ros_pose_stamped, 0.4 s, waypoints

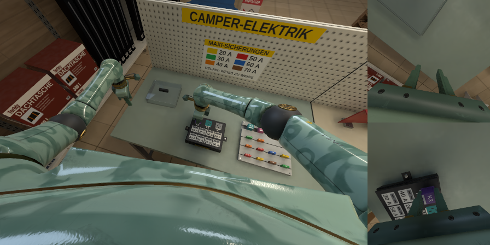R 453 -8 49, 0 1 -100, 99 -13 0, 27. L 481 383 97, 0 0 -100, -93 -37 0, 40. Base. Camera 81 11 685, 47 8 -88, 17 -99 0
right_pose: {position: {x: 0.4533, y: -0.0081, z: 0.0488}, orientation: {x: -0.753, y: -0.658, z: -0.001, w: 0.003}}
right_gripper: {position: 0.0268}
left_pose: {position: {x: 0.4812, y: 0.3835, z: 0.0966}, orientation: {x: 0.827, y: -0.562, z: 0.001, w: 0.000}}
left_gripper: {position: 0.0402}
base: {forward: 0.0000, left: 0.0000, turn_left: 0.000}

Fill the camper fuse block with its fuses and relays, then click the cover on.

right_pose: {position: {x: 0.4528, y: -0.0082, z: 0.0483}, orientation: {x: -0.753, y: -0.658, z: -0.001, w: 0.003}}
right_gripper: {position: 0.0418}
left_pose: {position: {x: 0.4816, y: 0.3835, z: 0.0963}, orientation: {x: 0.827, y: -0.562, z: 0.000, w: 0.000}}
